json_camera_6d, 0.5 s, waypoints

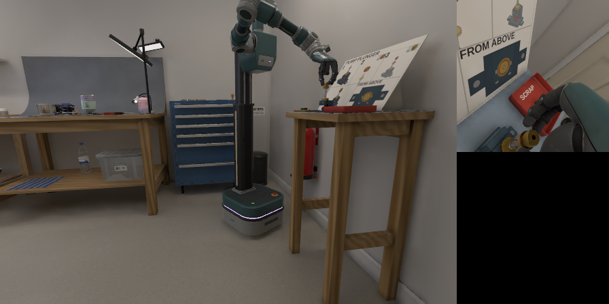R 442 -315 942, 3 98 20, 40 17 -90, 25, tips 15 27 124, 23 66 125, 6 67 125, -10 40 66, -21 39 59. Base. Camera 884, -2 -98 -20
{"arm": {"position": [0.442, -0.315, 0.942], "rotation": [0.915, -0.104, 0.389, 0.402, 0.174, -0.899], "gripper": 0.025, "thumb": [0.015, 0.027, 0.124], "index": [0.023, 0.066, 0.125], "middle": [0.006, 0.067, 0.125], "ring": [-0.010, 0.040, 0.066], "little": [-0.021, 0.039, 0.059]}, "base": [0.000, 0.000, 0.000]}

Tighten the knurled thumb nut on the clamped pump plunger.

{"arm": {"position": [0.440, -0.315, 0.942], "rotation": [0.377, -0.200, 0.905, 0.926, 0.047, -0.375], "gripper": 0.025, "thumb": [0.015, 0.026, 0.124], "index": [0.023, 0.066, 0.125], "middle": [0.006, 0.066, 0.125], "ring": [-0.010, 0.040, 0.066], "little": [-0.022, 0.039, 0.059]}, "base": [0.000, 0.000, 0.000]}
